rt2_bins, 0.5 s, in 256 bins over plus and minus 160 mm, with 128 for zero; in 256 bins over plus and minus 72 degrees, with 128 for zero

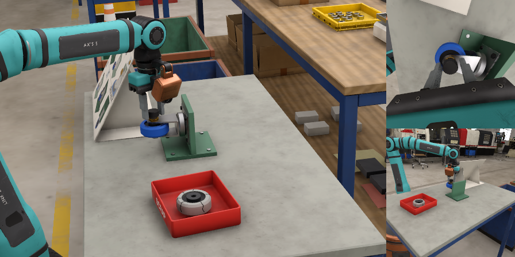R 417 177 118, 0 0 -100, 94 35 0, 41. Camera 102 -1444 763, 23 89 -39, 96 -28 -6

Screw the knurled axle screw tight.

0 128 128 128 128 129 233 160
